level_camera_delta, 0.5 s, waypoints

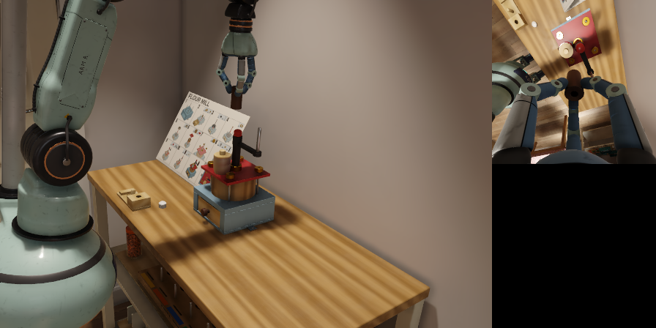R -12 239 1169, -1 100 1, 94 2 -33, 24, tips 0 -19 146, 17 10 146, -19 10 146. Base. Camera 641, 2 36 93, 100 -5 0

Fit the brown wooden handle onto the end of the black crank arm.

R564512456498499499485t500513495i485490491m517491491 B500500500
